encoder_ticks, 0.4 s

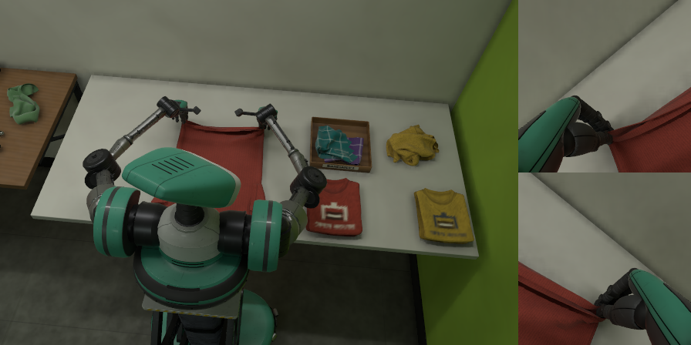R joints 72 26 -63 66 42 -63 39, 692 -144 847, -1 1 -100, 100 0 -1, 0, tips 15 46 125, 23 57 127, 4 54 126, -13 47 122, -27 49 109. L joints 73 32 -66 69 44 -60 38, 690 181 846, 1 0 -100, -100 0 -1, 0, tips 15 -47 124, 23 -56 127, 8 -57 128, -12 -47 121, -28 -49 110. Torso joints 230. Base. Camera -514 -212 2262, 57 3 -82, 9 -100 2
2868,2340,1329,2800,2521,1330,2488,0,15,46,125,23,57,127,4,54,126,-13,47,122,-27,49,109,2874,2408,1299,2836,2553,1362,2484,0,15,-47,124,23,-56,127,8,-57,128,-12,-47,121,-28,-49,110,230,0,0,2048

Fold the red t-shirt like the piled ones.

2869,2313,1304,2732,2524,1382,2481,0,21,87,101,18,27,114,5,41,119,-13,47,122,-28,50,109,2867,2371,1295,2761,2549,1403,2461,0,21,-88,100,19,-30,114,5,-39,118,-12,-47,121,-28,-49,110,231,0,0,2048
